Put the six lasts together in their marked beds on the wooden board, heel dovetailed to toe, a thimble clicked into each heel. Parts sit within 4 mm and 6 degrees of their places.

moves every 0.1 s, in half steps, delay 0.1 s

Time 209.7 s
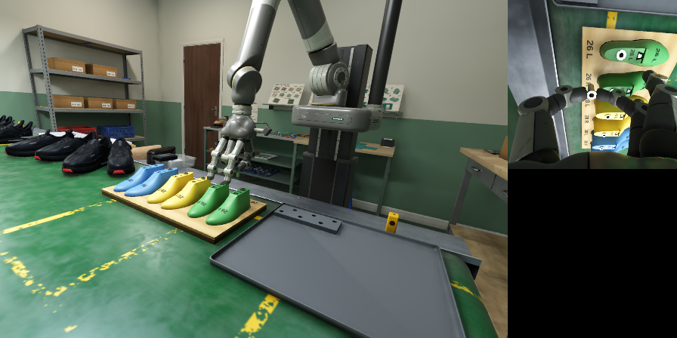C515 R485551438498600496448495415012t500480657i530595676m500515660r470595676e518392469

R400500543e456520540
R400500543500502502500e458522540
R400500543e460526538
R400500543e460528536
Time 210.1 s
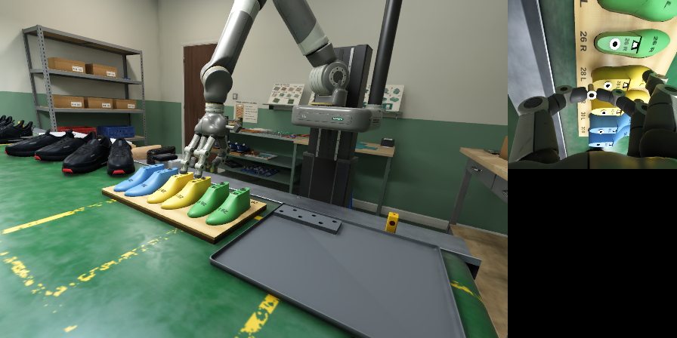C515 R463551447498600496447495415012t500480657i530595676m500515660r470595676e508397479

R402500543e460530534
R402500543e462534532
R400500543e461536530
R400500543e461540528
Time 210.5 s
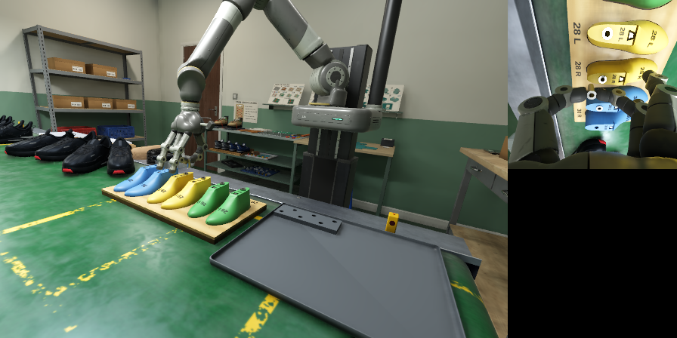C515 R441551457498600496447495415012t500480657i530595676m500515660r470595676e499405486

R402502543e461542526
R406504541e463546522
R410506539e463550520
R424508534e469546516
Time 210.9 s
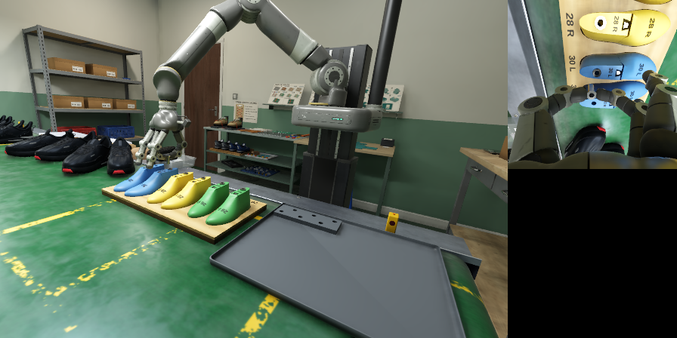C515 R420552466498600496447495415012t500480657i530595676m500515660r470595676e490415491

R443506525e476536509
R467504514e486522505
Re494508502
R498500502
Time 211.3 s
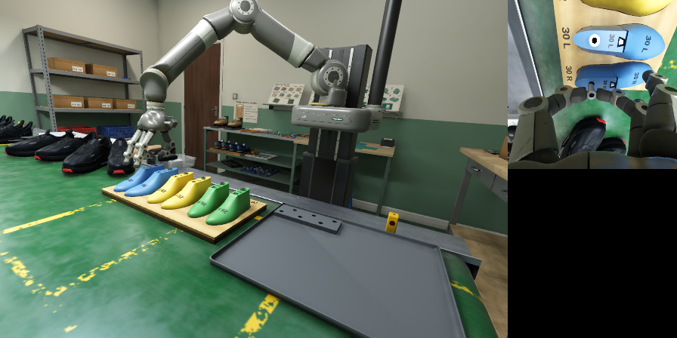C515 R412553470498600496447495415012t500480657i530595676m500515660r470595676e487421493

R500498500
hold
hold
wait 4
R500508500
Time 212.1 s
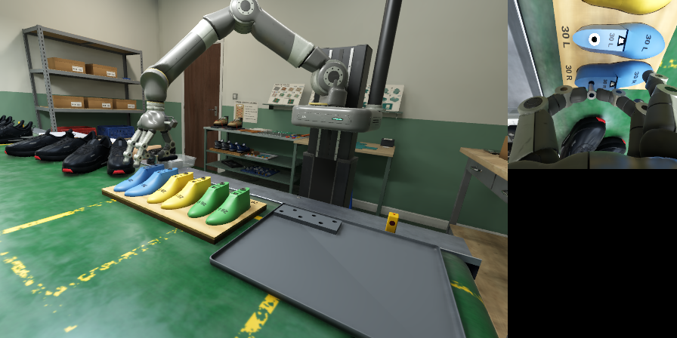C515 R412553470497600496447495415012t500480657i530595676m500515660r470595676e487421493

R498518498
R498520498
R500516500
hold
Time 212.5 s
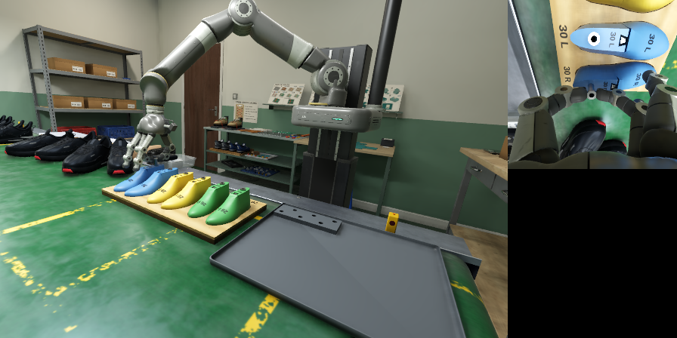C515 R411557469497600496447495415012t500480657i530595676m500515660r470595676e486423493

hold
R500500500
hold
Rt500503499m500494497
R500506500t500501499m500498499
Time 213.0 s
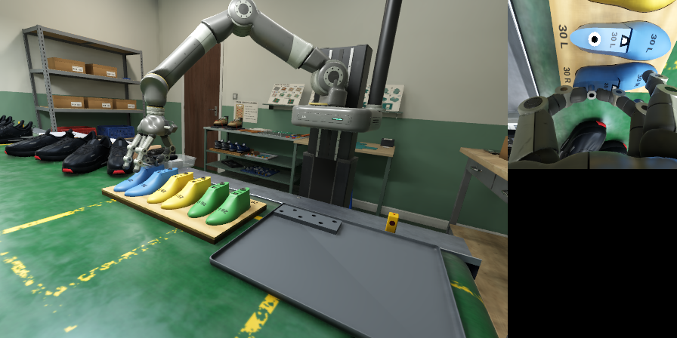C515 R411557470497600496447495415012t500480657i530595676m500515660r470595676e486423493

R500512500t500499500m500501500
Rt500498500m500502500
Rt500497500m500503500
Rt500495500m500504500
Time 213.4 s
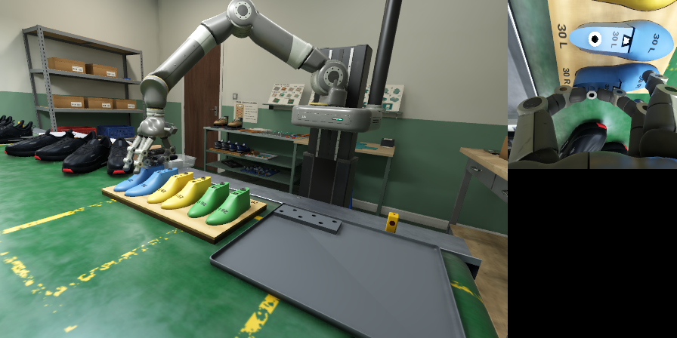C515 R411559470497600496447495415016t500478658i530595676m500517660r470595676e485424493

Rt500494500i500514493m500506500r500514493
R498492494t500497500i500520489r500520489
R493484486500500498500i500523486r500522487
R487492477i500516489r500516489
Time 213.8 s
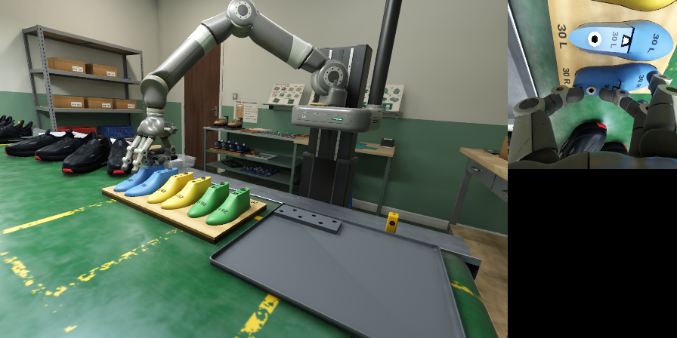C515 R411557469497600496447495415026t500474658i530609669m500523660r470609669e485424492

R485508473i500511491r500512491
R489518481i500507494
R494520492r500505496
R498524494
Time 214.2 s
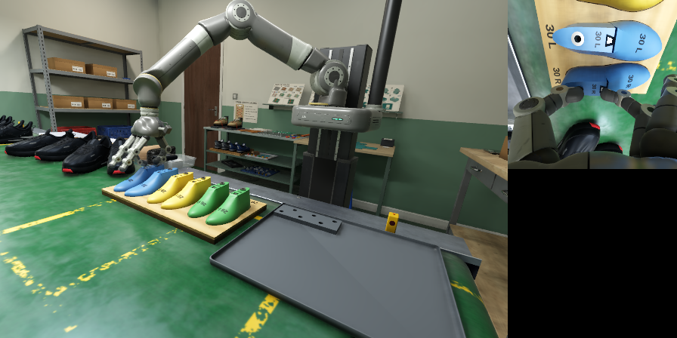C515 R408558465498600496447496415027t500474657i530623659m500523660r470623659e483428489

R498528492t500500502
R496526492i500501499
Rt500501505r500501499
hold
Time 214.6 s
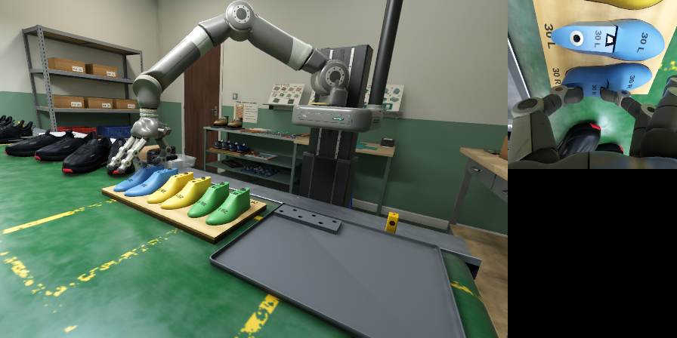C515 R408559465498600497447497416027t500473655i530624657m500523660r470624658e483429488

Rt500501506
R498522494t500495506m500506500r500502498
R498508492t500486509m500514504
R500486494t500477515m500516509
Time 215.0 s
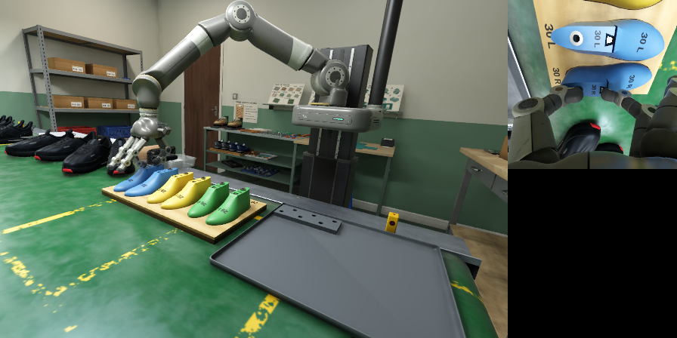C515 R408558464498600497447497415034t500471657i530625657m500528661r470623659e483428488

R510452501t500478512
R527422511m500506505
R543408516t500496500
R559412519t500502499
